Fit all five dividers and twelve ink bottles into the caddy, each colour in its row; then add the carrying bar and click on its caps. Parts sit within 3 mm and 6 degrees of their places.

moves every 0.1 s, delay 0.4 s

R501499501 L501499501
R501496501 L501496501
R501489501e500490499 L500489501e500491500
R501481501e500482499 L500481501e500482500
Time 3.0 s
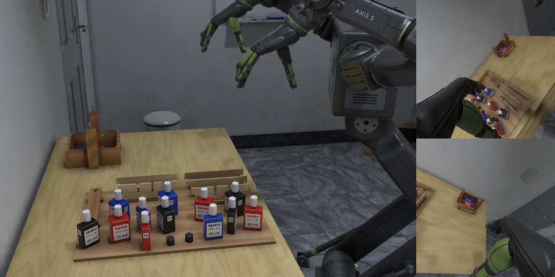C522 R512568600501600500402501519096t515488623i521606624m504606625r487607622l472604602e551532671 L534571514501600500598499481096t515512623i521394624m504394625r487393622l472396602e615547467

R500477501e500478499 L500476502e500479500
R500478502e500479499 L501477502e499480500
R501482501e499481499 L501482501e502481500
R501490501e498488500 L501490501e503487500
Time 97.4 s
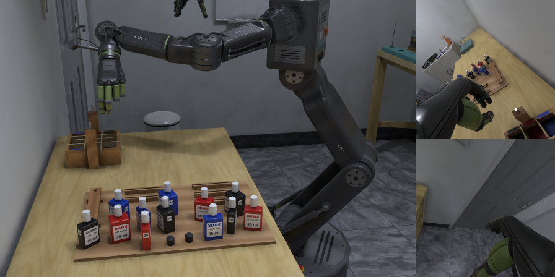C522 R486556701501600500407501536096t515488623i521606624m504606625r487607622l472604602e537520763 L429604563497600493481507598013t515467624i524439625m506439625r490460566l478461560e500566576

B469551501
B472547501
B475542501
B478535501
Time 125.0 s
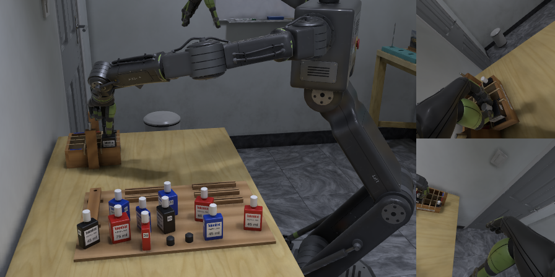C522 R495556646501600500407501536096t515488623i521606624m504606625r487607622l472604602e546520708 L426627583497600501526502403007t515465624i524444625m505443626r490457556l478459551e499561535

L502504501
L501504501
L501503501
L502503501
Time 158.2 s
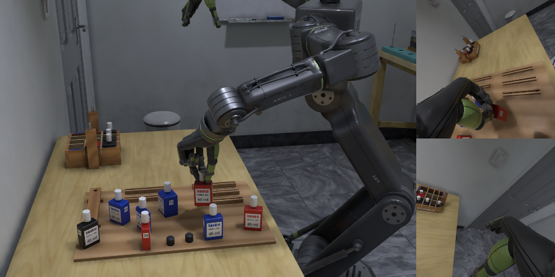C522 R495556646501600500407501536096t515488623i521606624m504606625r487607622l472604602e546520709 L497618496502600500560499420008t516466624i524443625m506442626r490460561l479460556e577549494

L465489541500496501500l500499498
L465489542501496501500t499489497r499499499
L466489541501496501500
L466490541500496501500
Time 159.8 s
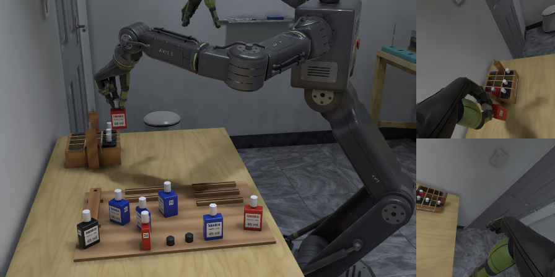C522 R495556646501600500407501536096t515488623i521606624m504606625r487607622l472604602e546520708 L436598564501600503578501437007t515465625i523443625m507442626r490458556l478458551e519560511

L474521531500495502500
L483534520500496502500
L493538509500497501500
L499535502
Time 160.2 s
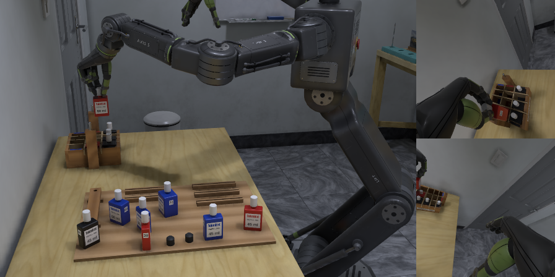C522 R495556646501600500407501536096t515488623i521606624m504606625r487607622l472604602e546520708 L421594581500600502582501443008t515465625i523443625m507442626r490458556l478458551e504561528

L501529499
L502520500e501506501
L502509501
hold
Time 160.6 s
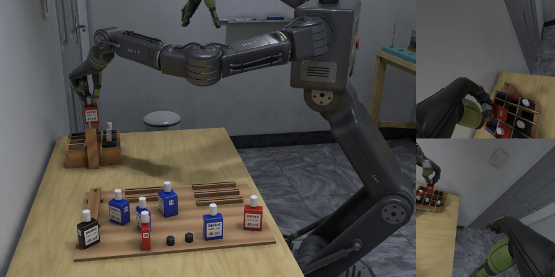C522 R495556646501600500407501536096t515488623i521606624m504606625r487607622l472604602e546520708 L412607591499600502585502448008t515465625i523443625m507442626r490458556l478458551e498565538

L502499500
hold
hold
hold
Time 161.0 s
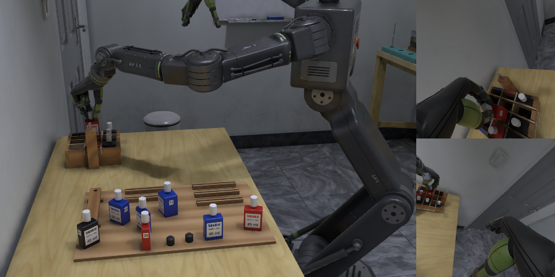C522 R495556646501600500407501536096t515488623i521606624m504606625r487607622l472604602e546520708 L412617591499600503585502448008t515465625i523443625m507442626r490458556l478458551e498569539

L501498500
hold
L502498500t498489496i499504499m499508496r500499500
hold
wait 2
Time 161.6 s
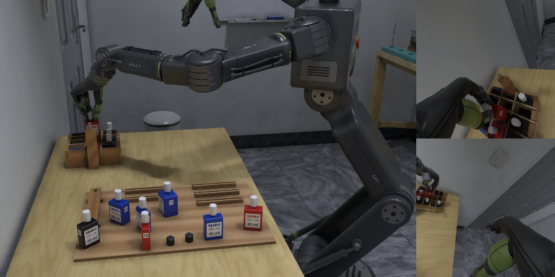C522 R495556646501600500407501536096t515488623i521606624m504606625r487607622l472604602e546520708 L412617591499600502585502448008t515465625i523443625m507442626r490458556l478458551e498569538

L502500501498504500500
L502502501497508500500
L501503501498507500500
L501504501
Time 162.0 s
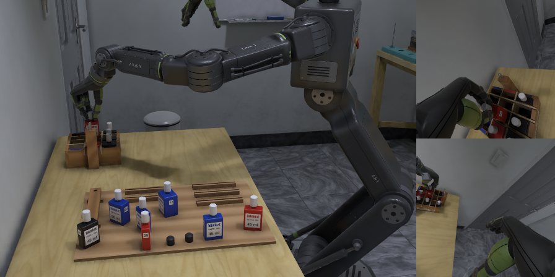C522 R495556646501600500407501536096t515488623i521606624m504606625r487607622l472604602e546520708 L412617591499600502585502448007t515465624i523443625m506442625r490457556l478458551e499569538

L502504501
L502503500
L502503500
L501504500
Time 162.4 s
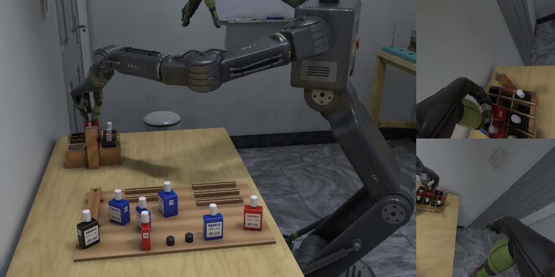C522 R495556646501600500407501536096t515488623i521606624m504606625r487607622l472604602e546520708 L412618591499600500581501441007t515465624i523443625m506442625r490457556l478458551e498569540

L501504501
L501504501
L502504500
L502504500
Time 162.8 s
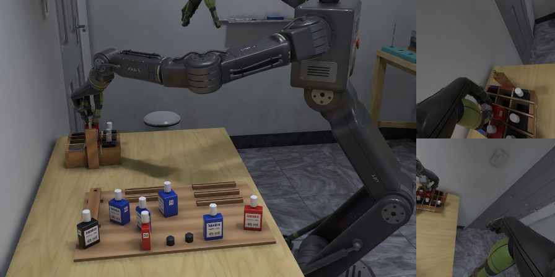C522 R495556646501600500407501536096t515488623i521606624m504606625r487607622l472604602e546520708 L412621591499600500581501441007t515465624i523443625m506442625r490457556l478458551e498570540

L502503500
L501503501
L501504501
L502504501
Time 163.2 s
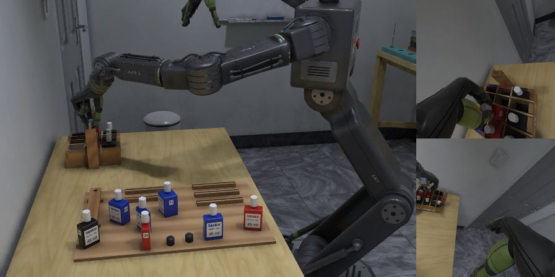C522 R495556646501600500407501536096t515488623i521606624m504606625r487607622l472604602e546520708 L412624591499600500581501441007t515465624i523443625m506442625r490457556l478458551e498572540

L502504500
L502504500
L501504501
L501504501
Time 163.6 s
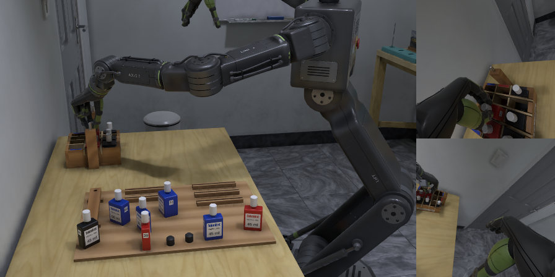C522 R495556646501600500407501536096t515488623i521606624m504606625r487607622l472604602e546520708 L412626591499600500581501441007t515465624i523443625m506442625r490457556l478458551e498572541

L502503501
L502503501
L502504501
L502504500
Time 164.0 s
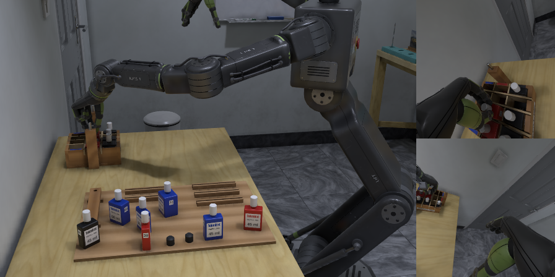C522 R495556646501600500407501536096t515488623i521606624m504606625r487607622l472604602e546520708 L412629591499600500581501441007t515465624i523443625m506442625r490457556l478458551e498574541

L501504500
L501503501
hold
L502500500
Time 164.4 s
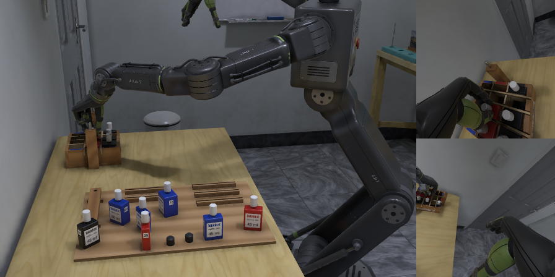C522 R495556646501600500407501536096t515488623i521606624m504606625r487607622l472604602e546520708 L412631591499600500581501441007t515465624i523443625m506442625r490457556l478458551e498575542

hold
hold
Lt500494498i500502499m500505498
Lt500499500i500501500m500501500
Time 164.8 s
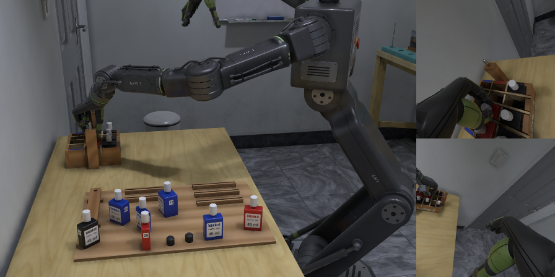C522 R495556646501600500407501536096t515488623i521606624m504606625r487607622l472604602e546520708 L412632591499600500581501441007t514465624i523444625m506442625r490457556l478458551e498575542

Lt500502500i500498500m500498500
Lt500504500i500496500m500496500
Lt500505500i500493500m500494500r500501501l500501501
Li500493500m500495500r500500503l500500503
Lt500502500i500496500r500501504l500501504
Lm501499500r500501503
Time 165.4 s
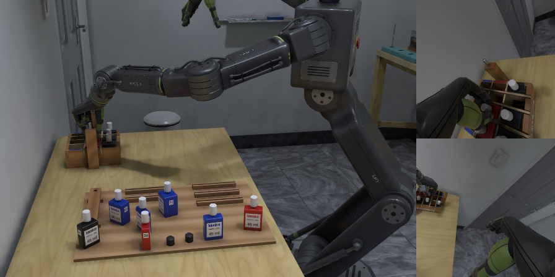C522 R495556646501600500407501536096t515488623i521606624m504606625r487607622l472604602e546520708 L412632591499600500581501441010t514467624i523443625m506441625r490457556l478458551e498575542

L502492500r500502506l501502504
L502479501
L502464500r500501505l501501503
L505453497500501500500e498479492
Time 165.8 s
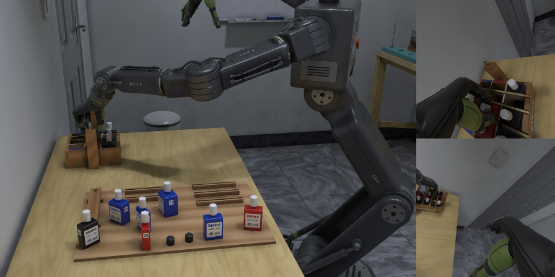C522 R495556646501600500407501536096t515488623i521606624m504606625r487607622l472604602e546520708 L412633591499600500581501441020t514471624i523436625m506435625r490458559l478459554e498575542

L510452489t500502500i500498500m500498500l500500502
L519465476500502499500
L527479465500502499500m500499500
L531494459500502499500
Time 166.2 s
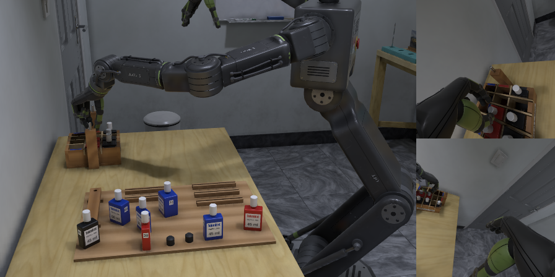C522 R495556646501600500407501536096t515488623i521606624m504606625r487607622l472604602e546520708 L412619590499600500580501441020t515471624i523436625m507435625r490460565l479461558e498570539

L533502458500502499500
L533505457500502499500
L533506457
L532505458500502499500
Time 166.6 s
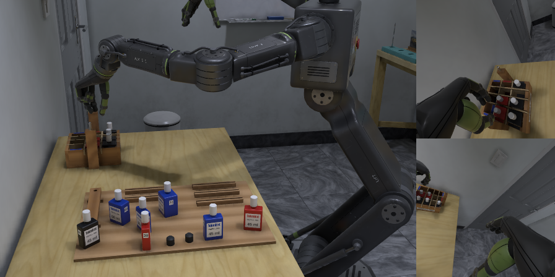C522 R495556646501600500407501536096t515488623i521606624m504606625r487607622l472604602e546520708 L421609579499600500579500439024t514473624i523434625m507434625r490460566l478461560e504566528

L532505458
L532505457500502500500
L532505457
L532505457500502499500
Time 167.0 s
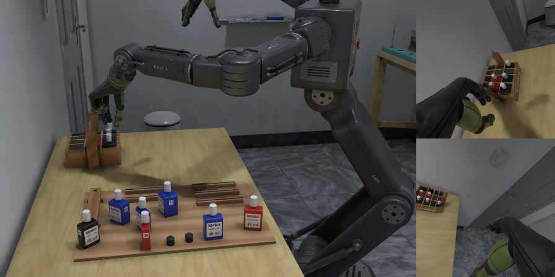C522 R495556646501600500407501536096t515488623i521606624m504606625r487607622l472604602e546520708 L436612557500600500577500437024t514473624i523434625m507434625r490460566l478461560e522563509

L533505458
L532505458500501499500e531484489
L532505458500502499500
L532504458
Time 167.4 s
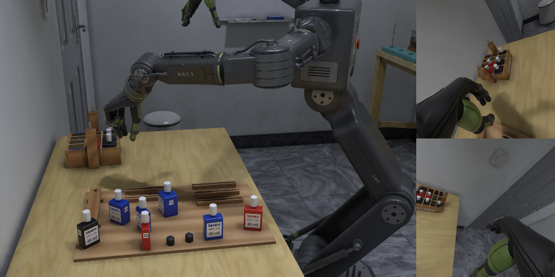C522 R495556646501600500407501536096t515488623i521606624m504606625r487607622l472604602e546520708 L450615538500600500576500435024t514473624i523434625m507434625r490460566l478461560e538555499

L532505457500502499500
L532505458
L528508463500501500500
L519515476500501500500
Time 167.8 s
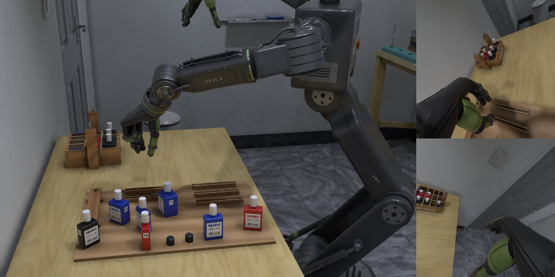C522 R495556646501600500407501536096t515488623i521606624m504606625r487607622l472604602e546520709 L462617522501600500574499433024t514473624i523434625m507434625r490460566l478461560e548549496

L509517489
L503509497499501499500
hold
hold
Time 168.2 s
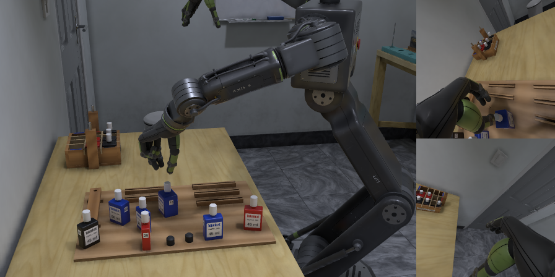C522 R495556646501600500407501536096t515488623i521606624m504606625r487607622l472604602e546520709 L475621504501600501573499432024t514473624i523434625m507434625r490460566l478461560e559545494

hold
hold
L501507500
L501514500
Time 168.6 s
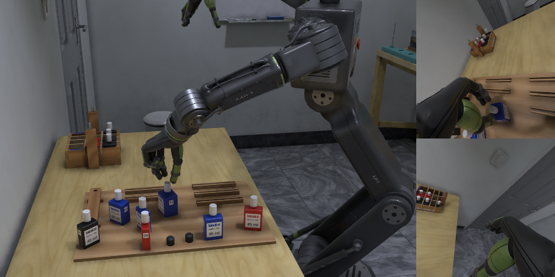C522 R495556646501600500407501536096t515488623i521606624m504606625r487607622l472604602e546520709 L476625503502600500572498431024t514473624i523434625m507434625r490460566l478461560e559546494

L501516501501499501500
L501513501
L501507501500500500500
hold
hold
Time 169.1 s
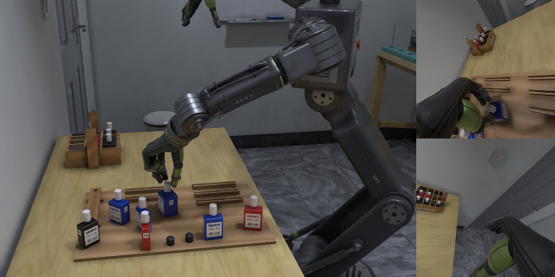C522 R495556646501600500407501536096t515488623i521606624m504606625r487607622l472604602e546520709 L476628502503600500572498431024t514473624i523434625m507434625r490460566l478461560e557547494

hold
Lt501497499m500502499
L502498501t501492499i500502500m500504499r500500498l500500498
Lt501498500i500499500m500501500r499500500l501500500
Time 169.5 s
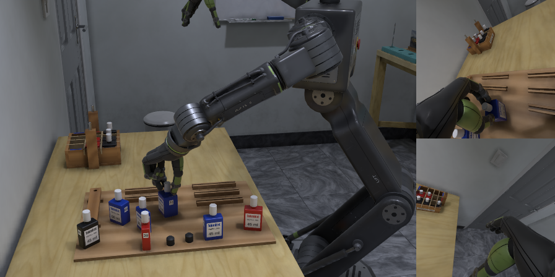C522 R495556646501600500407501536096t515488623i521606624m504606625r487607622l472604602e546520709 L476632503502600501573499431024t514473624i523434625m507434625r490460566l478461560e556549494

Lt501496500i500502500m500502500r500500499l501500499
Lt500499501i500504501m500503501r500500501l500500501
Lt500498500i500504500m500504500
Lt499497500i500505500m500505500l500500501
Lt499496500i500506500m500505500
Lt500499500m499500500
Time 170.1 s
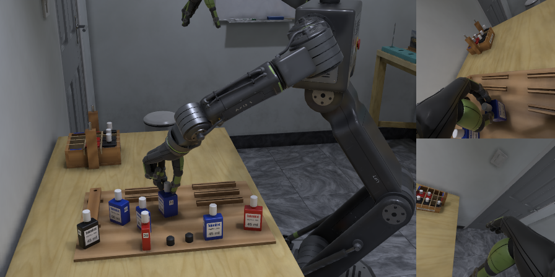C522 R495556646501600500407501536096t515488623i521606624m504606625r487607622l472604602e546520709 L476632503502600501573499431018t515469624i523434625m507436625r490460565l479461559e556548494

Lt500502500i500506500
Lt500498499i500502499m500503499
Lt500492498i499503498m500505498r500500499l500500499
L501496501t501490498m500505499r500500497l501500497
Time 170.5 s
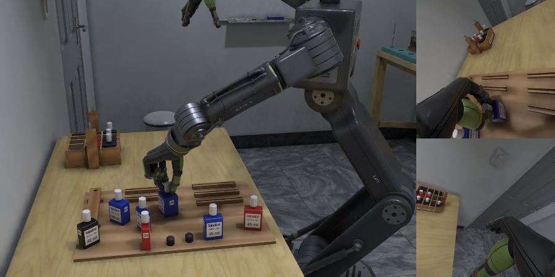C522 R495556646501600500407501536096t515488623i521606624m504606625r487607622l472604602e546520709 L476632503502600501573499431010t515466625i524441626m507440626r490460566l479461560e556548494

L500483501500498501500t501492498
L498470504500496501500t501492498r500500497
L490468513500492500500t500492498i499504499m500505498r500500497l500500498
L480473523500489500500t500491497m500506497l500500498
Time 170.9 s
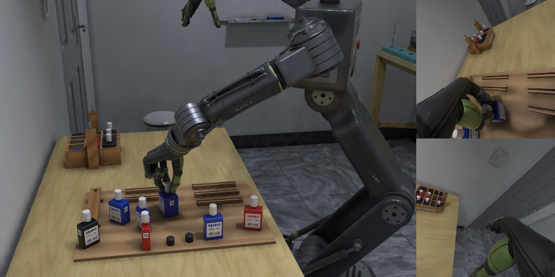C522 R495556646501600500407501536096t515488623i521606624m504606625r487607622l472604602e546520709 L476632503502600501573499431009t515466624i524443625m506441625r490460565l479461559e556548494

L472478531500487500500t500490497i499505499r500500497l500500498
L467481536500486501500t500489496i499506498m500507497r500500497l501499498
L465482537500486501500l501499498
L466481537501486501500r500499497l500499498
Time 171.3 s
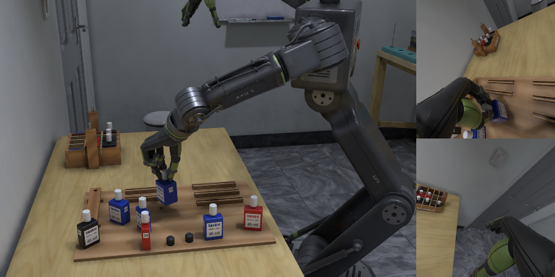C522 R495556646501600500407501536096t515488623i521606624m504606625r487607622l472604602e546520709 L474622505502600501577499436008t516465624i523442625m506441626r490460562l479461556e559545494

L467480538501485501500l500499498
L467480538500485501500
L466481537500485501500
L466482536500485501500i499504499r499499499l500499499
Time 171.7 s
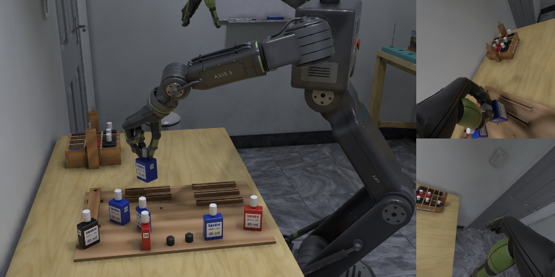C522 R495556646501600500407501536096t515488623i521606624m504606625r487607622l472604602e546520708 L460614519501600500588499453008t516465624i523443625m507442625r490460559l479460554e551544496

L466482536500486501500e457531523
L467481536500486501500e456525529
L467480537499486501500t500489497r500498499e454520536
L467482537499486500500e456516541
